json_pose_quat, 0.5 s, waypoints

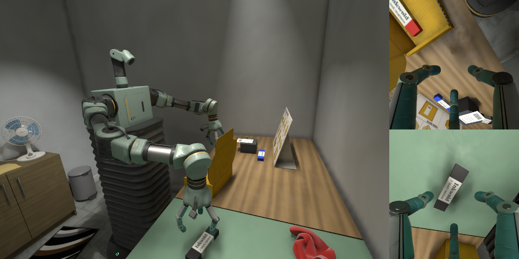R 614 -351 92, -4 1 -100, -97 24 4, 89, tips 0 -53 147, 45 26 146, -45 26 146. L 500 234 150, 14 -2 -99, -98 15 -14, 61, tips 0 39 146, 33 -19 147, -33 -19 146. Base. Camera 836 -792 561, -41 87 -28, 91 41 -7
{"right": {"position": [0.614, -0.351, 0.092], "rotation": [0.011, 0.616, -0.787, -0.016], "gripper": 0.089, "thumb": [0.000, -0.053, 0.147], "index": [0.045, 0.026, 0.146], "middle": [-0.045, 0.026, 0.146]}, "left": {"position": [0.500, 0.234, 0.150], "rotation": [0.044, -0.651, 0.756, -0.054], "gripper": 0.061, "thumb": [0.000, 0.039, 0.146], "index": [0.033, -0.019, 0.147], "middle": [-0.033, -0.019, 0.146]}, "base": [0.000, 0.000, 0.000]}

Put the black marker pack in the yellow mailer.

{"right": {"position": [0.618, -0.356, 0.017], "thumb": [0.000, -0.052, 0.147], "index": [0.046, 0.027, 0.146], "middle": [-0.045, 0.027, 0.146]}, "left": {"position": [0.501, 0.234, 0.150], "rotation": [0.045, -0.651, 0.756, -0.053], "index": [0.033, -0.019, 0.146]}}
